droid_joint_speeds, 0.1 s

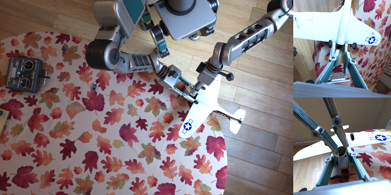R joints -50 133 9 130 -30 -68 -30, 588 -263 811, 84 45 -32, 53 -82 24, 35. L joints 93 -12 -80 74 -141 86 91, 573 -257 860, 26 -43 -87, 44 -75 50, 20. Torso joints 185. Camera 605 -521 1990, -9 4 -99, 46 89 0

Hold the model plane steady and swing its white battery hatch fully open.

[-0.01, 0.00, 0.01, -0.02, -0.04, 0.01, 0.02, 1.00, 0.10, 0.07, 0.02, 0.00, 0.12, 0.01, -0.06, 0.86, -0.001]
